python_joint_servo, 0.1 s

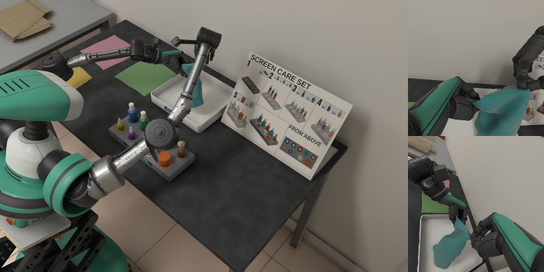R joints 136 28 -71 42 101 -88 -23, 716 -201 246, 3 7 -100, 72 69 7, 0, tips 15 45 122, 21 57 125, 4 55 124, -13 53 122, -28 55 109. L joints 120 13 -77 69 68 -50 87, 738 -131 150, 11 -74 -66, -99 -14 -2, 0, tips 16 -46 122, 21 -55 125, 4 -48 124, -13 -47 122, -28 -50 109. Torso joints 59. Base. Camera -159 -912 1124, 52 41 -75, 62 -78 1
right.servo_j([2.374, 0.494, -1.231, 0.732, 1.755, -1.531, -0.402])
right.gripper.move(0.000)
right.move_thumb(0.015, 0.045, 0.122)
right.move_index(0.021, 0.057, 0.125)
right.move_middle(0.004, 0.055, 0.124)
right.move_ring(-0.013, 0.053, 0.122)
right.move_little(-0.028, 0.055, 0.109)
left.servo_j([2.097, 0.227, -1.349, 1.207, 1.187, -0.876, 1.522])
left.gripper.move(0.000)
left.move_thumb(0.016, -0.046, 0.122)
left.move_index(0.021, -0.055, 0.125)
left.move_middle(0.004, -0.048, 0.124)
left.move_ring(-0.013, -0.047, 0.122)
left.move_little(-0.028, -0.050, 0.109)
torso.move(0.059)
base.move(0.000, 0.000, 0.000)

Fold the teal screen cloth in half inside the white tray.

right.servo_j([2.363, 0.527, -1.234, 0.793, 1.739, -1.502, -0.331])
right.move_thumb(0.017, 0.057, 0.116)
right.move_index(0.020, 0.047, 0.121)
right.move_middle(0.004, 0.053, 0.123)
right.move_little(-0.027, 0.054, 0.109)
left.servo_j([2.116, 0.217, -1.330, 1.154, 1.266, -0.901, 1.358])
left.move_thumb(0.017, -0.061, 0.115)
left.move_index(0.020, -0.044, 0.121)
left.move_middle(0.005, -0.044, 0.122)
left.move_ring(-0.012, -0.048, 0.122)
left.move_little(-0.027, -0.049, 0.109)
